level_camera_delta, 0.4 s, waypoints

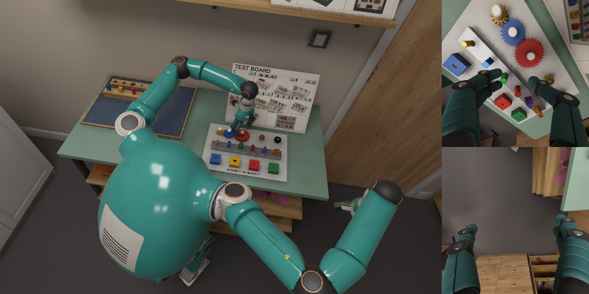R 448 811 300, 0 100 0, 17 0 98, 126, tips 0 -75 146, 12 74 147, -12 74 147. L 147 904 779, 1 100 0, 79 -1 61, 44, tips 0 31 145, 12 -30 147, -12 -30 147. Base. Camera 1824, 4 80 60, 100 -5 0

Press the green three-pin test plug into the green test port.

R500500500500500500500i500500500m500500500 L388496592500478501501t500499500i500500500m500500500 B500500500
